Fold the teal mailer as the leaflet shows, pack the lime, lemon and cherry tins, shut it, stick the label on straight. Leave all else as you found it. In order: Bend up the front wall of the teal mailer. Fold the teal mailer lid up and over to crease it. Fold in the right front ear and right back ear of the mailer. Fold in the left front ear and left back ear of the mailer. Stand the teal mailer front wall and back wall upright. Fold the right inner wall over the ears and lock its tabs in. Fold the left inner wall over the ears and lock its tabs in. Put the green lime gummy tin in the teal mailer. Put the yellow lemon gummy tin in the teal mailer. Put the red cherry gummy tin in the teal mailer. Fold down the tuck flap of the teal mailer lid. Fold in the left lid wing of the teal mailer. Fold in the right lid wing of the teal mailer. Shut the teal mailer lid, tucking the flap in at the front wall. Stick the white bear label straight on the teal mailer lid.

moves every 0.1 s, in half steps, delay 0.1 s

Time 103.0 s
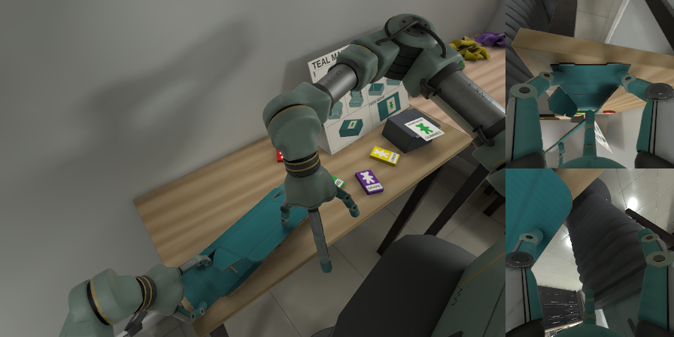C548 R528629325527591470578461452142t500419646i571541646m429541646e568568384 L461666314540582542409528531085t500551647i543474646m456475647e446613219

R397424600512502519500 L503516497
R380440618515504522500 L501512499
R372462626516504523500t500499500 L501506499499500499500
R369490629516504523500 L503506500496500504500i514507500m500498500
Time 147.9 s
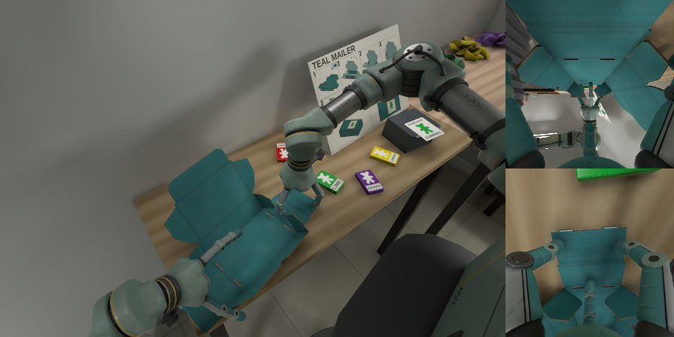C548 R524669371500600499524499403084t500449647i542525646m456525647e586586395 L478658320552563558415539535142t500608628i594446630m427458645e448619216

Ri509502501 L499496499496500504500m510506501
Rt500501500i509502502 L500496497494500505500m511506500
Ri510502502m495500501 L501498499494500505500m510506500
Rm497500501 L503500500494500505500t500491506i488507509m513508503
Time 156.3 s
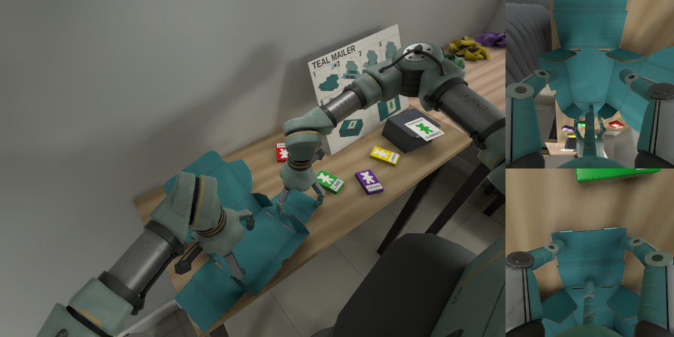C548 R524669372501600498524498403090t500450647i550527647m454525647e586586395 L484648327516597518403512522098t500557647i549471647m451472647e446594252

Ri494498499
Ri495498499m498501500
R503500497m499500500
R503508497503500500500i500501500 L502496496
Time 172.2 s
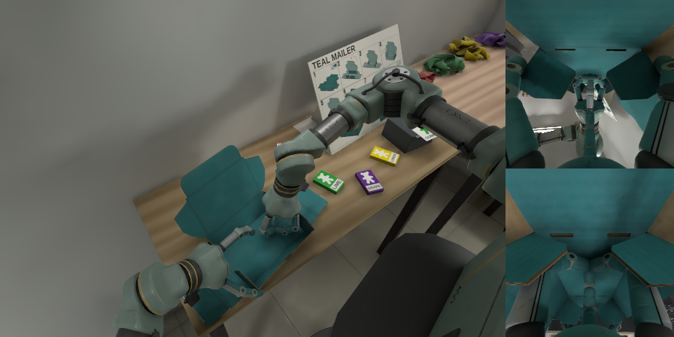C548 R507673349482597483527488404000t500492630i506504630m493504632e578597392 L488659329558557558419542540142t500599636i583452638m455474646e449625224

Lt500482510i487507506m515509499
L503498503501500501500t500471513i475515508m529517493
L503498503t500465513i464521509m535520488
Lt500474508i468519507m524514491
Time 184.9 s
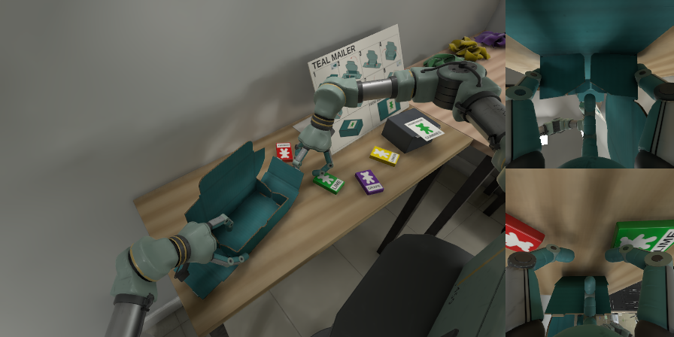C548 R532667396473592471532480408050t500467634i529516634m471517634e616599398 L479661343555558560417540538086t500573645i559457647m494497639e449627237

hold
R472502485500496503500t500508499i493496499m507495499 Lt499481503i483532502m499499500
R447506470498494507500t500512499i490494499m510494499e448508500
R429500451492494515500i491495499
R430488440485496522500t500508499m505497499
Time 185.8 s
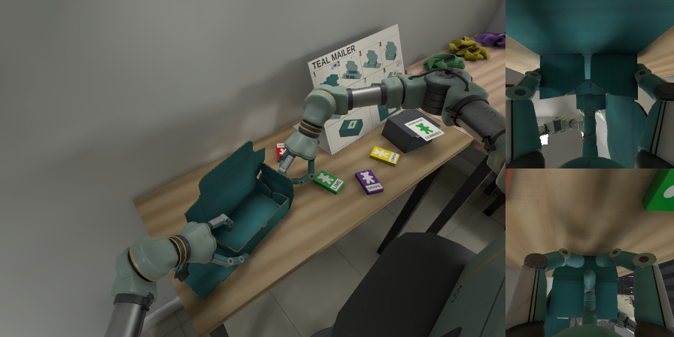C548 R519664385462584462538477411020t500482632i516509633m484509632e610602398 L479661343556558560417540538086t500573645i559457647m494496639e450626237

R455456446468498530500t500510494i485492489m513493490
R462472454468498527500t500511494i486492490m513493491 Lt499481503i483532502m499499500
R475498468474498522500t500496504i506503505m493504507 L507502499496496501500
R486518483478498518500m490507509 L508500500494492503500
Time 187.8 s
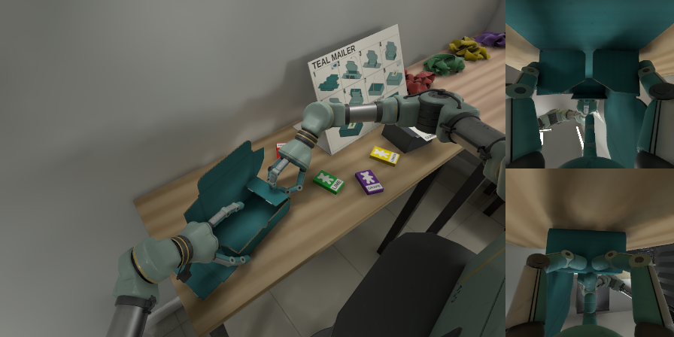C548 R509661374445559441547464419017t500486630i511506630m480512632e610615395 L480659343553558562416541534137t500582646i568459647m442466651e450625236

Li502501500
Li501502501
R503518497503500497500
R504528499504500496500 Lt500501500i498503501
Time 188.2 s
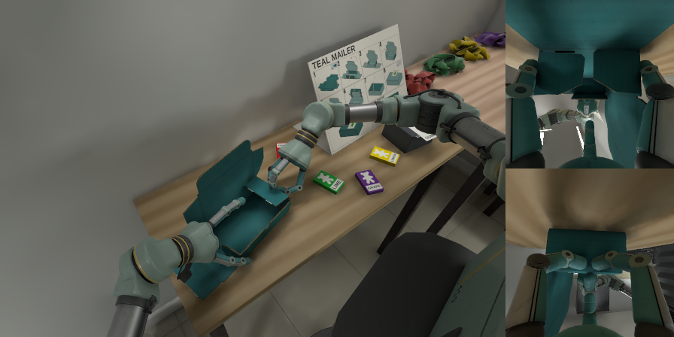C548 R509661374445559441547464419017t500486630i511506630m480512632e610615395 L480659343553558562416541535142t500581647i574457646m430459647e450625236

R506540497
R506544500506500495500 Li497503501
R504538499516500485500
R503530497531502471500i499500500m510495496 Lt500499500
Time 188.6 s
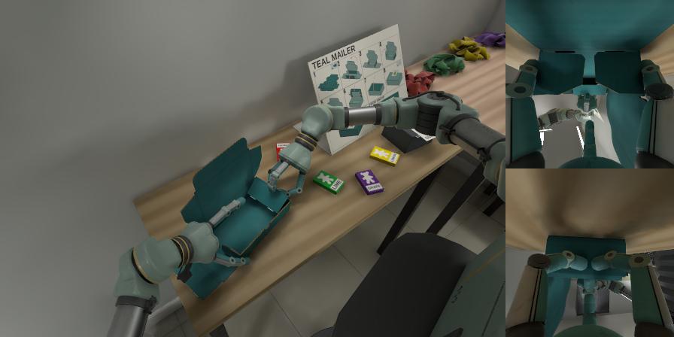C548 R509664374445560442547465419018t500488630i511506629m476513633e610616395 L480659343553558562416541535142t500583646i572459646m430459647e450625236

R499520493544502456500t500500501i498499500m512493496 Li497502502
R497508491554502446500i498499499m513493494 Lt500498501
R497504491560502441500t500501501m513493494 Li497503502
R497504491564502437500t500501500i497499499m513493493 Lt500498501i496503502
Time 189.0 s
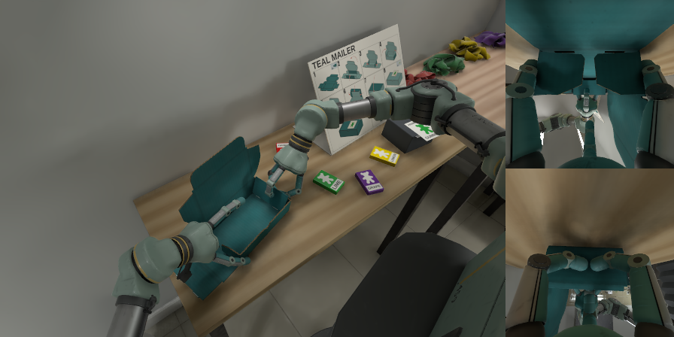C548 R509667374460581458540474412016t500488629i509504629m478512633e604609397 L480660343553558562416541535142t500583646i573458646m430459647e450625236

R496506493564502437500t500502500m513493494
R497506494560502441500i496499499 Lt500497501i495503502
R499506496547502456500
Rt500503500i497500498 Lt500497501i495503502
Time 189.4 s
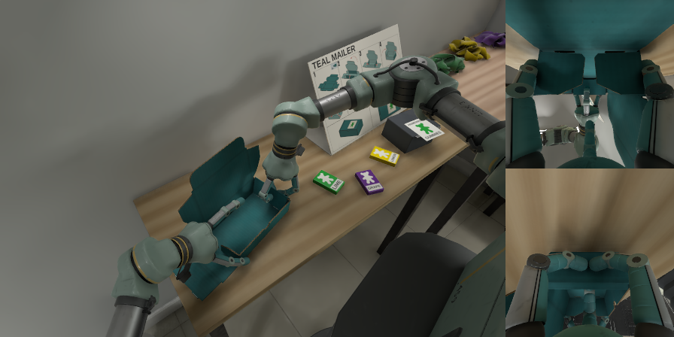C548 R510667374489598487533491406012t500488629i509503628m481510630e586593395 L480660343553558562415541535142t500583646i572459646m430459647e450625236

Rt500502500i498501499m509495497 Lt500497501
Rt500501501m507496498 Li495503502
R503508500i500502500m506497498
Rt500500502i501503501m505497499
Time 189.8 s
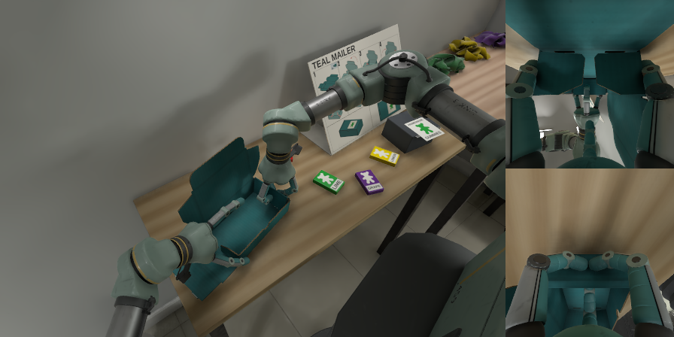C548 R510667374496600495532497405012t500488629i509503628m482510631e578589392 L480660343553558562415541535142t500583646i572459646m430459647e450625236

Rt500500501i500502501m506497498 Lt500497502i495503503
R501506499506500495500t500505498i494498496m512493494
R500502497509500492500t500508496i490496493m515492491 Lt500496502
R499500496509500492500t500509495i489495492m516491490
R500498494t500509495m516490489 Li494504503
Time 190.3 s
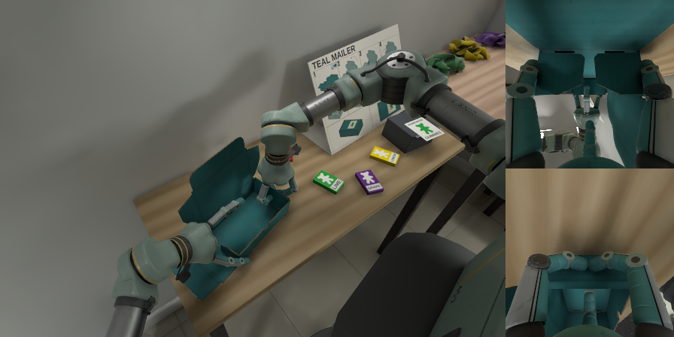C548 R509668374497600497532498405010t500488629i508502628m483510631e577588392 L479660343553558562415541534142t500583647i572458646m430459647e449625236

R500496494t500509495i491498494m517490489
Lt500495502i493505503
R502494496501498499500t500510493i490498493m517489487 Lt500495502
R502496496t500511493i489498492m518488486 Lt500495501
R500498497
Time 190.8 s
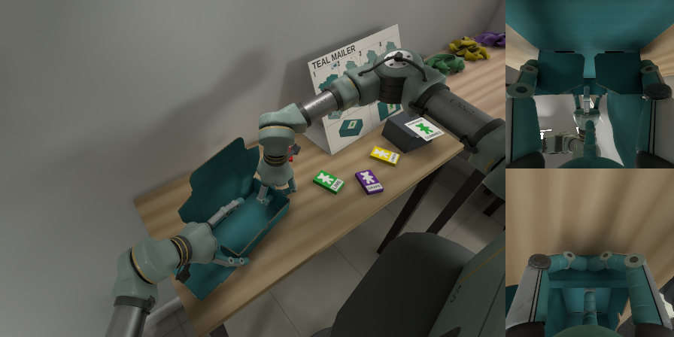C548 R509668374500600499532499405009t500489630i507501628m484510631e575587391 L479660343553558562415541534142t500583647i572459646m430459647e449625236

R500500497t500511492i487496490m519489485 Li493505503
R500502497
Li492504503
hold
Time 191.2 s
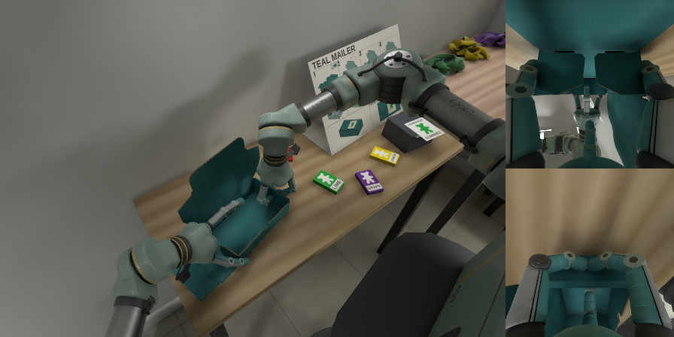C548 R509668374500600499532499405008t500489630i507501628m484510631e575587391 L479660343553558562416541535142t500582646i572459646m430459647e449625236

hold
R501504499t500510493i489497491m518489486
R501506499t500502498i498502497m510493493
R501504499t500491503i509508503m499500499 Lt500497502
R501502499t500487504i514511505m495502501
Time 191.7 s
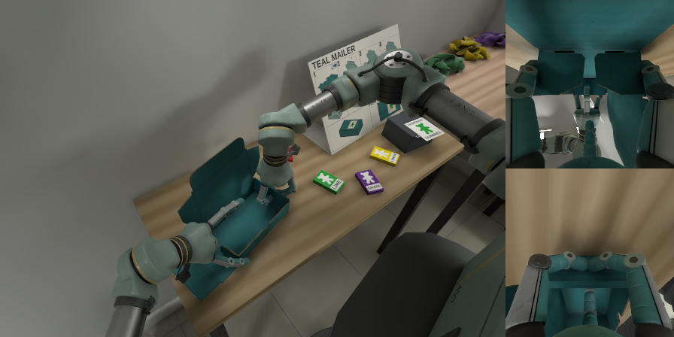C548 R509668374500600499532499405008t500489629i507501627m484510631e575588391 L479660343553558562415541535142t500581646i571459646m430459647e449625236

R503500500t500486505i515512506m494504503
Rt500490502i511510504m494503503 Li494504503
Ri507507502m496502501
Li496504503
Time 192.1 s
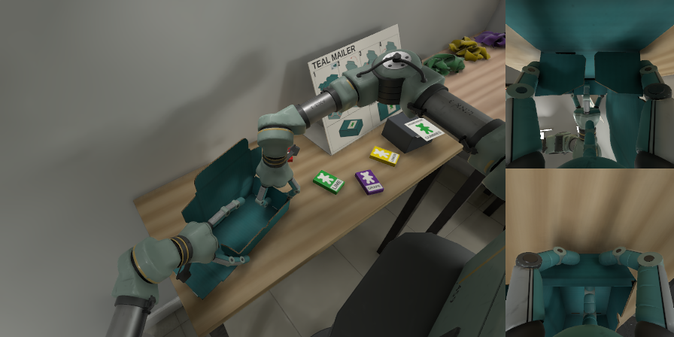C548 R509668374500600499533499406035t500474634i522513633m478512633e575588391 L480660343553558562416541535142t500581647i568459647m430459647e450625236

Rt500499499i492495496m508496496 Li497504502
Rt500498500i492494497m507496497
Rt500502498i491494497m509495497 Lt500498500i498504501
Ri493497498
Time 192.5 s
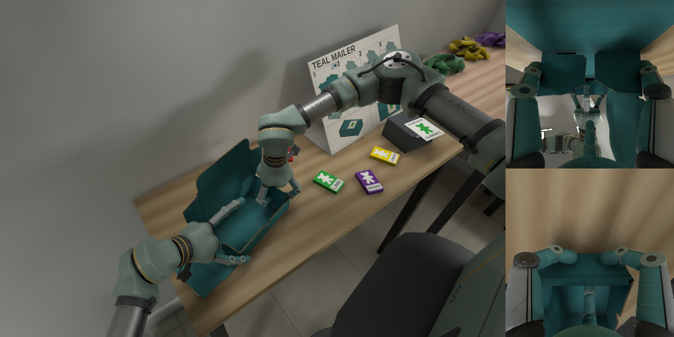C548 R509668374500600500533499406035t500471633i521512632m480511632e575588391 L480660343553557562416541535142t500581647i568459648m430459647e450625236

Rt500503498i494498498m506497498 Li500503500
Rt500503501i503503502m496503502
Rm495504502 Li501502500
Ri504504502m494504502
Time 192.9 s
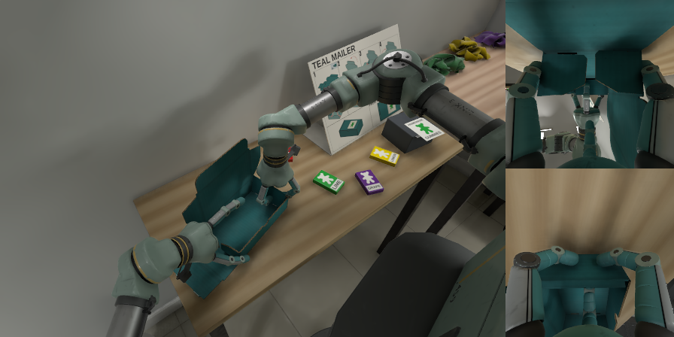C548 R510668374500600500533500406027t500474631i518509631m483509631e575588391 L480660344553558562416541535142t500582646i568460648m430459647e450625236

Rm496503501 Lt500498501i501501500
Ri501502500
Rm500501500
Rm501500500
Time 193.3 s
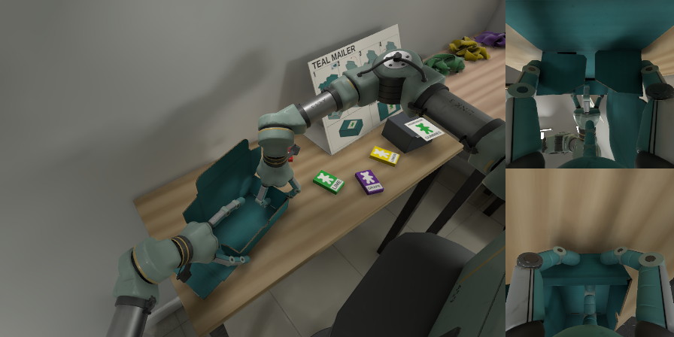C548 R509668374500600500533500406036t500476633i522513633m476514633e575588391 L480660343553558562416541535142t500581647i570460647m430459647e450625236

Rm502499500 Lt500499501i500501500
R501498499501500501500m502498500 Li501501500
R503500500511500512500i499500499m503498499
R504500502522498523500i498499499 Li500501500
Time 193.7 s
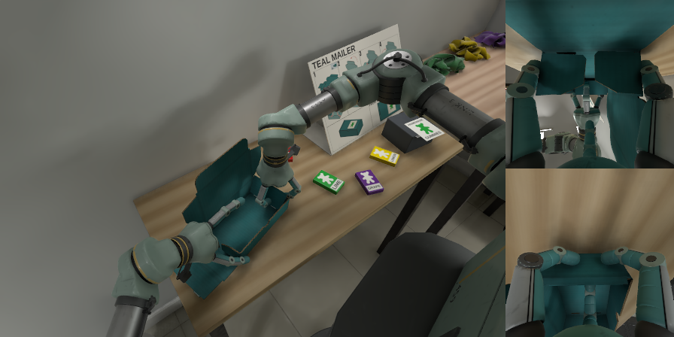C548 R509668374500600500533500406036t500476633i523513633m477514633e575588391 L480660343553558562416541535142t500582647i571460647m430459647e450625236

R506502503530498535500m502498499 Li499500500
R504502502534498542500m502497499 Lt500498500
R504502502535498544500e534506512
R503502500534498542500 Lt500499500
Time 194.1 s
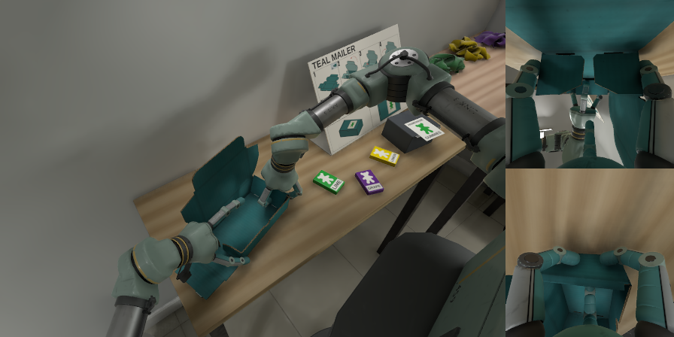C548 R509668375486598513532517407034t500475633i522512632m478513633e580588393 L480660343553558562416541535142t500581647i572459646m430459647e450625236

R503500500526498533500i499500500m502498500
hold
hold
Ri499500500m502499499
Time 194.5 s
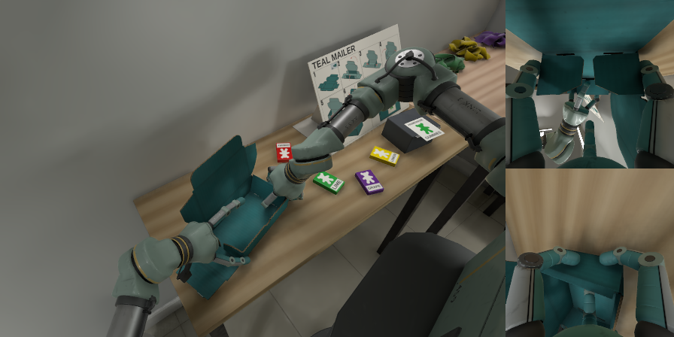C548 R509669376467590527528537411032t500476633i521512632m479512633e584589394 L480660343553558562416541535142t500581647i571459646m430459647e450625236

hold
Rm502500499 Li499502501
Lt500500501i498502501
Lt500501500
Ri499501501
Lt500499500
Rm501500499
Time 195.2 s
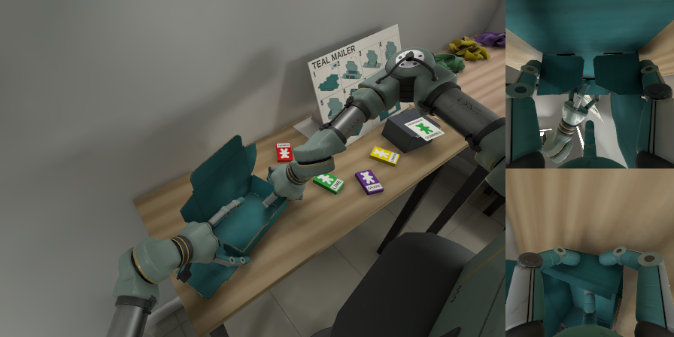C548 R509669376466590528528538412032t500476633i521512633m479512633e584589394 L480660343553558562416541535142t500582647i571459647m430459647e450625236

R503500497i499501500 Li499501501
Rm501501499 Lt500499500
hold
Lt500499500
hold
hold
hold
Ri500501499m501500500
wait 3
R500496503500496500500t500505500i496498501m500500501
R497494506500492500500
Rt500500499i496498500
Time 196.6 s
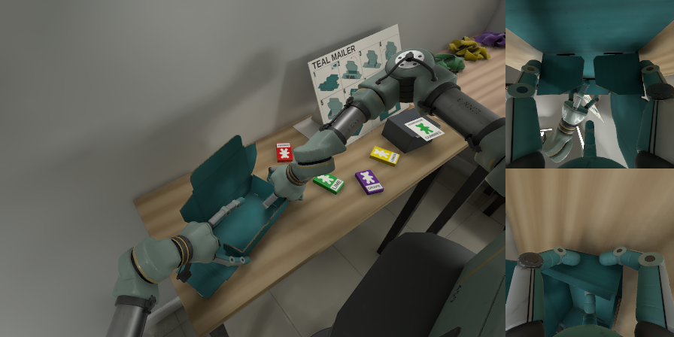C548 R509669376466590527528538412032t500477633i521512632m479512632e584589394 L480660343553558562416541535142t500582646i571459647m430459647e450625236

Rt500498499i495497499 Lt500499501
Ri495497499m500500499 Li498501500
Rt500499500i494498499 Lt500498501
Ri494498499 Lt500497501
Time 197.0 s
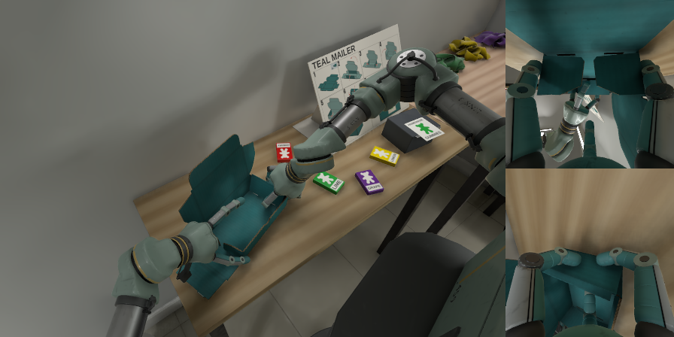C548 R508669376465590526531537413029t500477632i518509633m478513633e585589395 L480660344553558562416541535142t500583646i571459647m430459647e450625236

Ri494498499
R500498500i494498499
Ri493498499m501500500
Ri493498498 Li500501501
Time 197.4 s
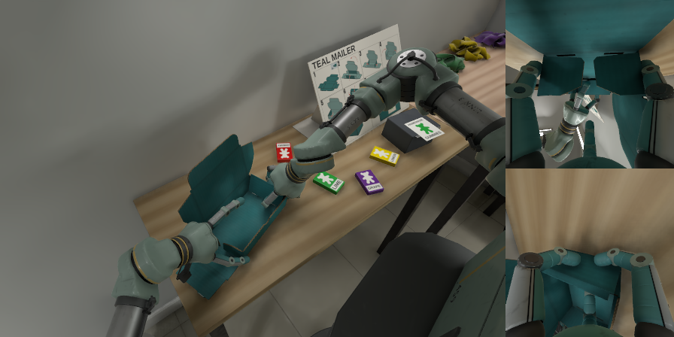C548 R509669377465590526531538413028t500477632i515507634m477513633e585589395 L480660343553558562415541534142t500583646i570459646m430459647e450625236

Ri492497498 Lt500496502
Ri492497498
hold
Ri491498497
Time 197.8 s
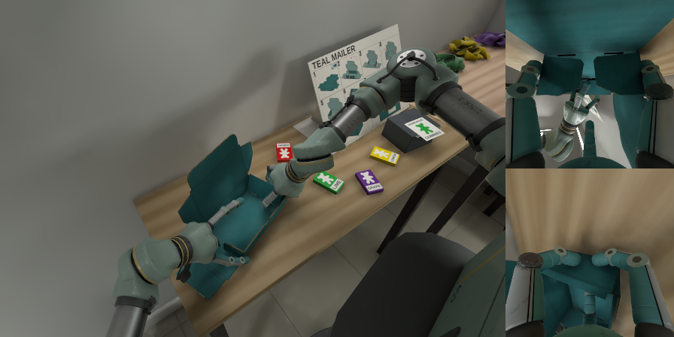C548 R508669377465590526531538413026t500477632i513504635m477513633e585589395 L479660343553558562415541534142t500583646i571459647m430459647e450625236

Rt500502499i493499495m503498498
Rt500507497i487496490m510494494
Rt500513494i480492483m518490489
Rt500515491i476491478m521489484
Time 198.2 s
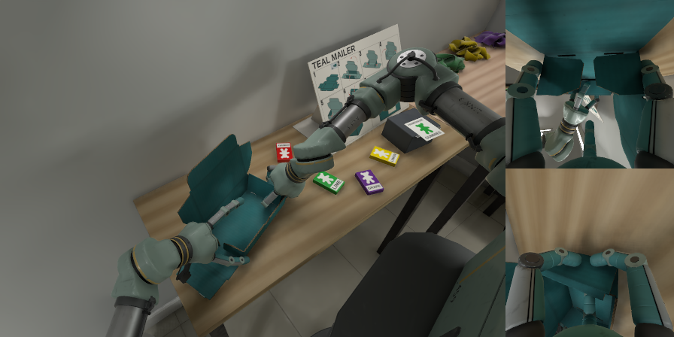C548 R508669377465590526531538413024t500478632i512503635m477512633e585589395 L479660343553558562415541534142t500583647i571459647m430459647e450625236

Rt500510494i479494482m519491487
Rt500510495i480496486m520489487 Li499502500
hold
Rt500511494i479495485m520488485
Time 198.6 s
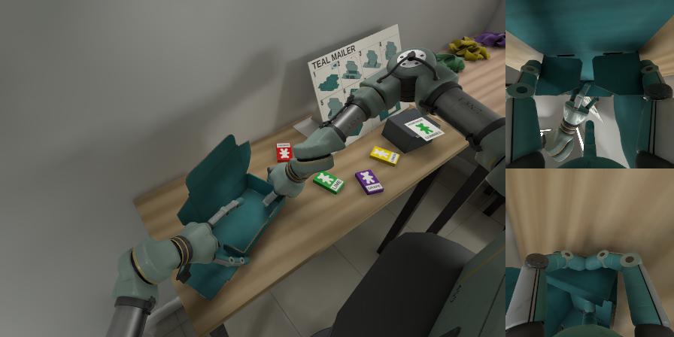C548 R508669377465590526531538413011t500486629i506497630m482510631e585589395 L479660343553558562415541534142t500582647i572458646m430459647e450625236

Ri478495483m520488484
hold
Rt500511492m521488483 Li498502501
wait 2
R507498490500502500500 L508496503i498503502
R513500485500504500500i478496483m520487482 L510496505501504499500
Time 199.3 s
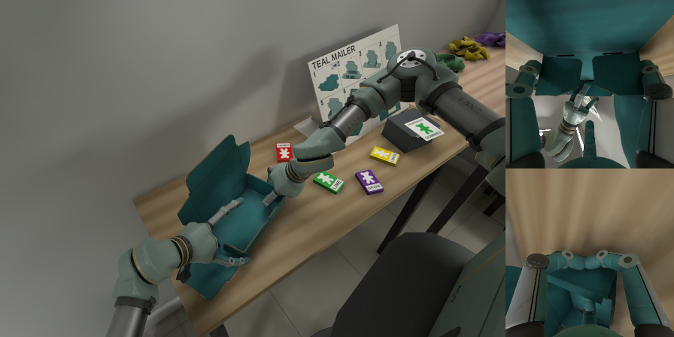C548 R508669377465590526531538413010t500486630i506496631m483509632e585589395 L479660343553558562415541534142t500583647i571459646m430459647e450625236

R519502479500508500500 L511496506
R522504477500510500500 L513494507
R522504474500510500500 L513494507500504500500i495503502
R519504474500508500500i478497483 L514494509i494503503
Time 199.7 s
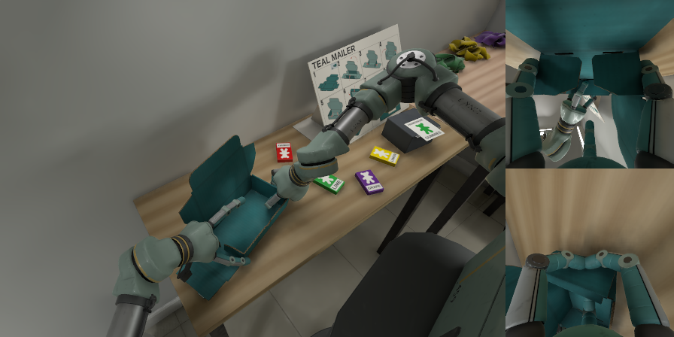C548 R511669375466590528527538411010t500486630i506496631m483509632e585590395 L480659344554557562416541535142t500582647i575458645m430459647e450625237

R513502479 Li492504503
Li491504504
R502498490501500499500 Li489505504
Li488505505
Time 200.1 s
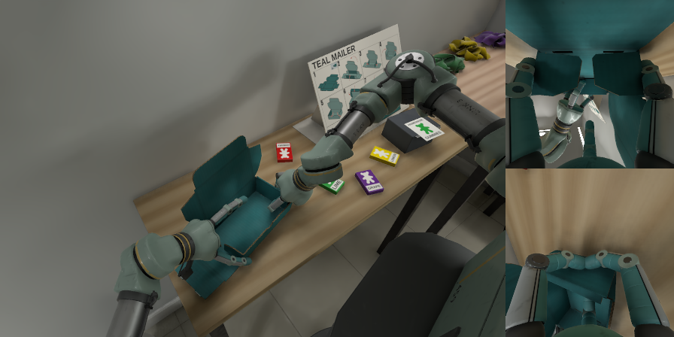C548 R513670373467590529523537410010t500486630i505496631m482508632e585590395 L481659344554558560416541536142t500582647i576458644m430459647e450625238

Lt500496501i488505505
Ri478498483 Li487505505
Rm521487481 Lt500498501i491503504m503502500
Lt500495502i489505505m505503502
Lt500490503i484508506m510506503
